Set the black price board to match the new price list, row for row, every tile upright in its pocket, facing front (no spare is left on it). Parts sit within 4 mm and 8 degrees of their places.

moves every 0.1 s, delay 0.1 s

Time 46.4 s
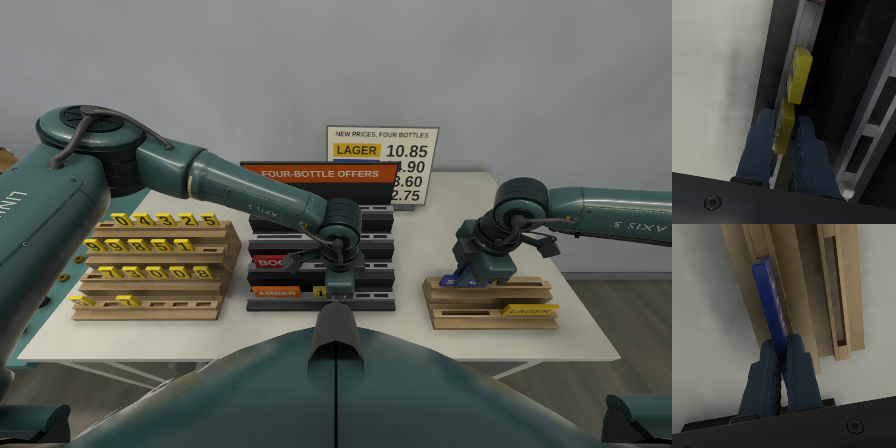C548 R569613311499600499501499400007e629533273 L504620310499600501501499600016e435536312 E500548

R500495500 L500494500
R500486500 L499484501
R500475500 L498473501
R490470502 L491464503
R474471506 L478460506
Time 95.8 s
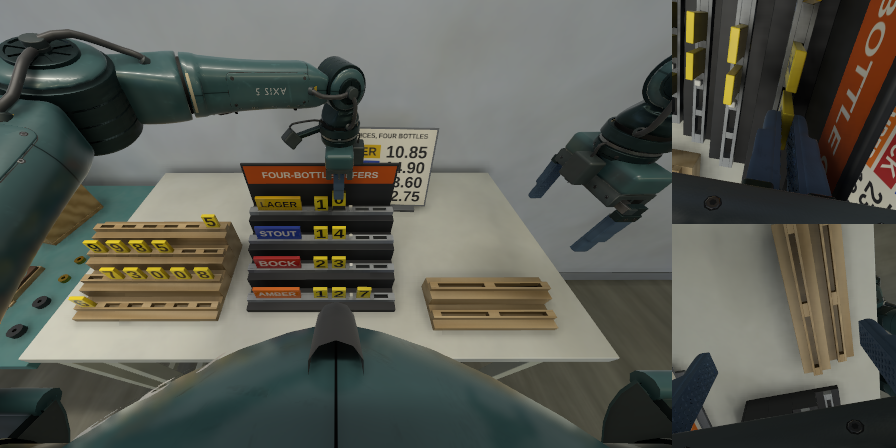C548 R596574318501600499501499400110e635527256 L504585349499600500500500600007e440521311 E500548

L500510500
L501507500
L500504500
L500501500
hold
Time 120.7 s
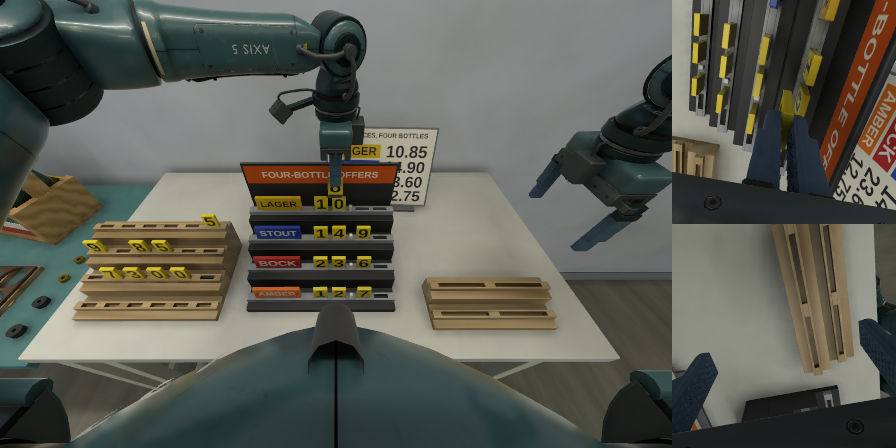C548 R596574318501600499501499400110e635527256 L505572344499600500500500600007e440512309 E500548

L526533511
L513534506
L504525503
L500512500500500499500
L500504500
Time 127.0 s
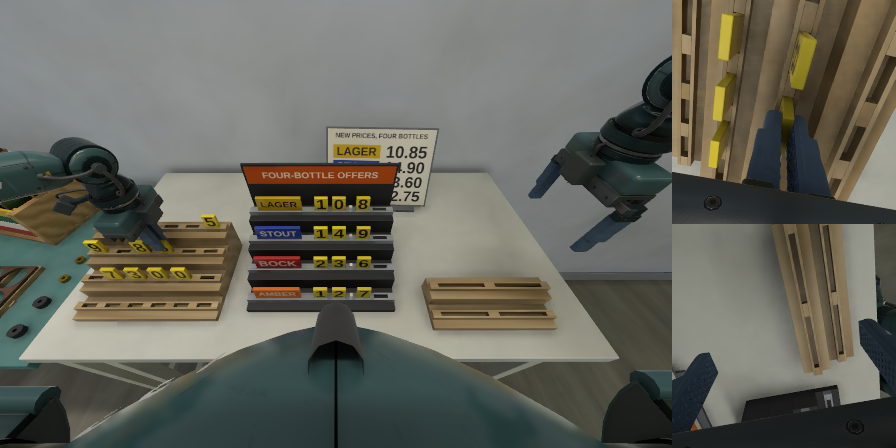C548 R596574318501600499501499400110e635527256 L405607330500600500500500600007e374531265 E500548

L500480500
L504471499
L520472497
L538481493e506489511
L549490492
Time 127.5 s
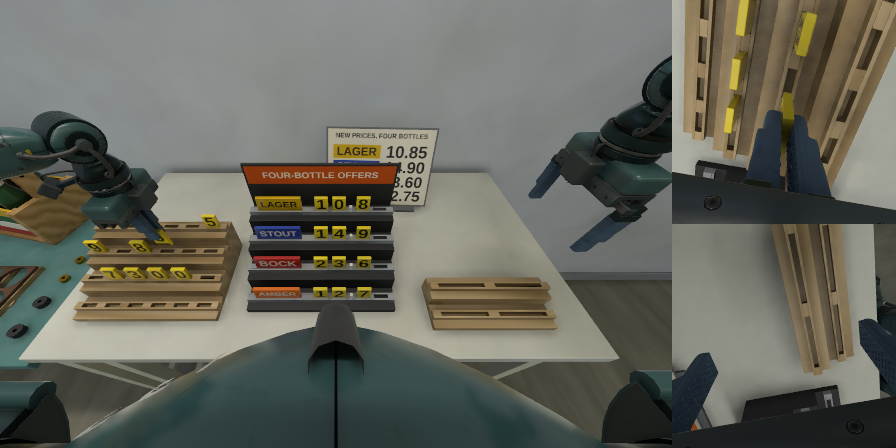C548 R597574318501600499501499400110e635527256 L411596329500600500500500600007e374529264 E500548

L553496491
L554500491500500500500
L553501491
L554501491e522491531
L554501491e525490532
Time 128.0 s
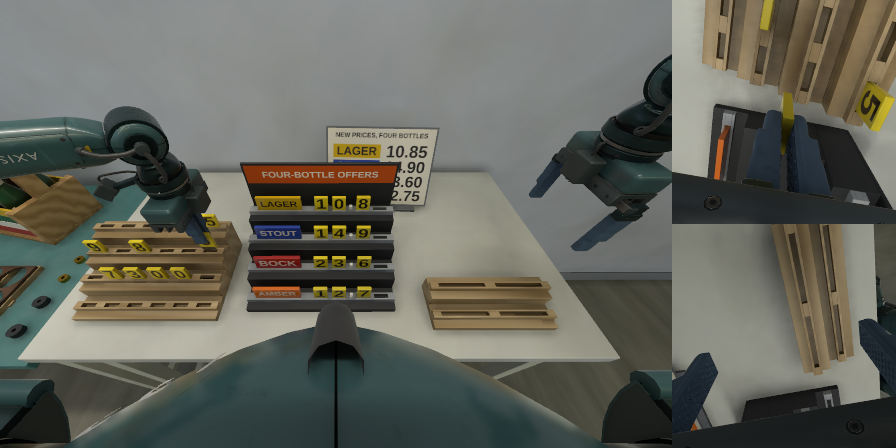C548 R596573318501600499501499400110e635527256 L439594325499600500500500600007e381525276 E500548

L555500491e529491533
L554500491e531494532
L554500490e537493532
L554500491e538494530
L553500491
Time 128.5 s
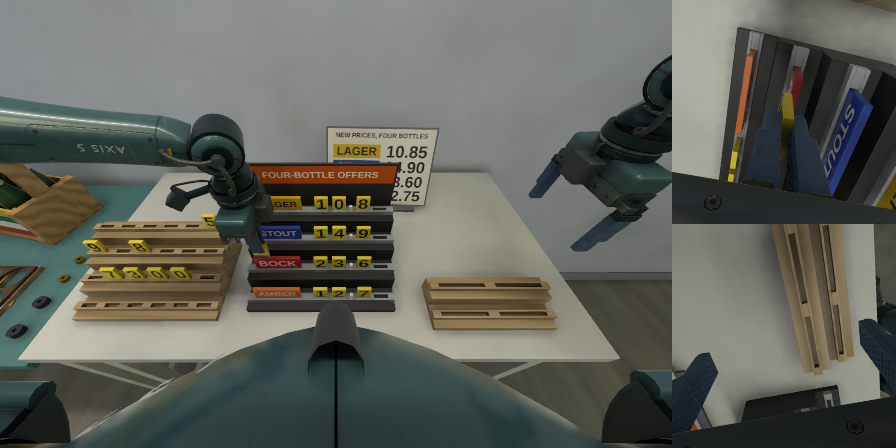C548 R596574318501600499501499400110e635527256 L465594320499600500500500600007e398520294 E500548

L553500491
L553500491
L554500491
L553500491
L554500491e551500513
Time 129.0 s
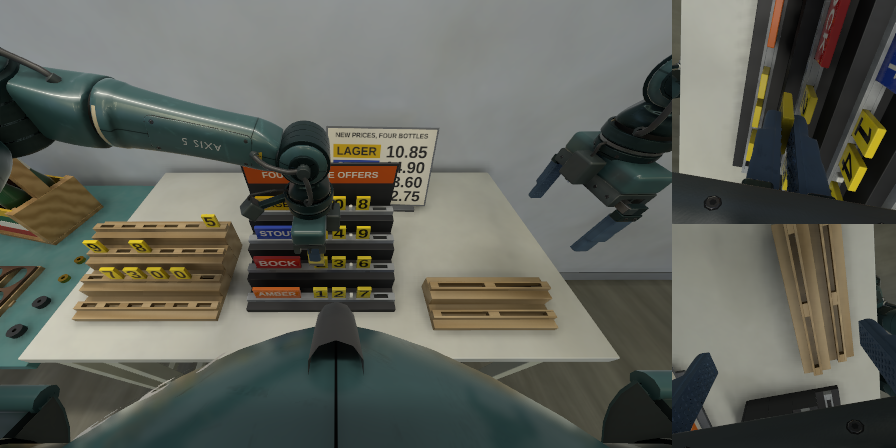C548 R596574318501600499501499400110e635527256 L496594315499600500500500600007e422519307 E500548

L554501491e553500509
L553505491
L547516492
L539528494
L526539496
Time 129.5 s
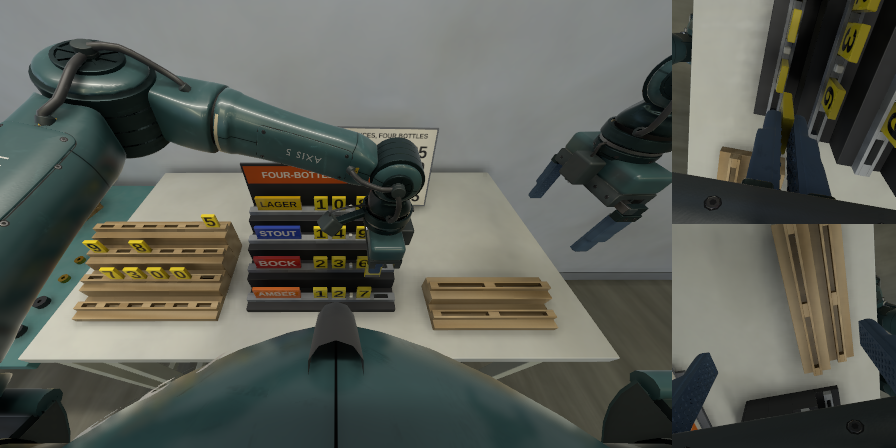C548 R596574318501600499501499400110e635527256 L523599311499600500500500600007e449522311 E500548

L513544498
L504537500
L500524501
L499511500
hold
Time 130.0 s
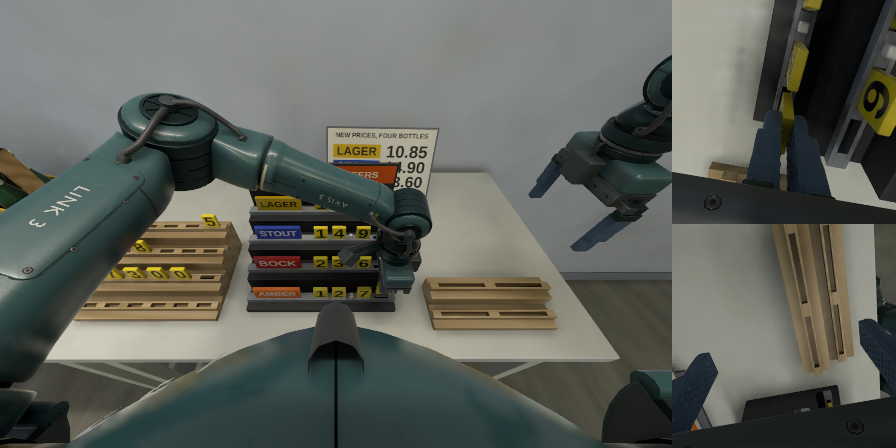C548 R596574318501600499501499400110e635527256 L528616310499600501500499600007e458533312 E500548

L500500500
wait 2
L500500500
L499502500
L499506500
L500510500
L500510500
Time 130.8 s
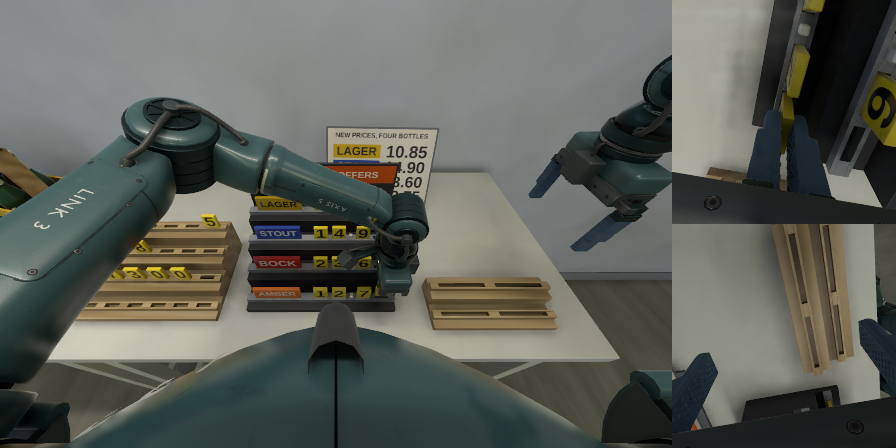C548 R596574318501600499501499400110e635527256 L528618310499600501500499600007e458534312 E500548

L500508500
hold
hold
hold
L500501500500500500510
L500501500500500500509
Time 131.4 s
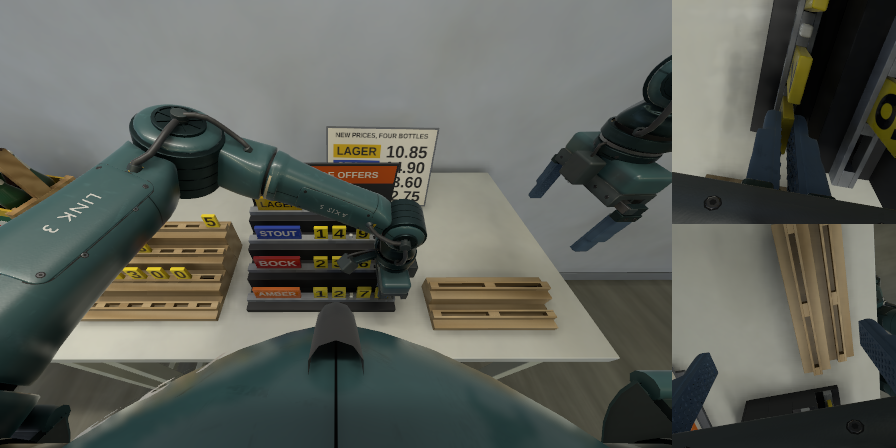C548 R596574318501600499501499400110e635527256 L528620310499600501500499600007e459536312 E500548

hold
hold
L500497500
L500493500
L497484500
